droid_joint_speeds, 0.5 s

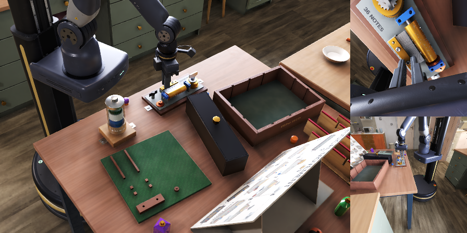R joints -10 25 110 0 45 138, 399 60 895, 0 0 -100, 79 -62 0, 12. Torso joints 482. Base. Camera 885 -810 1745, -31 62 -72, 87 50 5

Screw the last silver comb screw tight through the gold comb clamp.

[0.00, 0.00, 0.00, 0.00, 0.00, -2.04, 0.89, 0.000, 0.000, 0.000, 0.000]
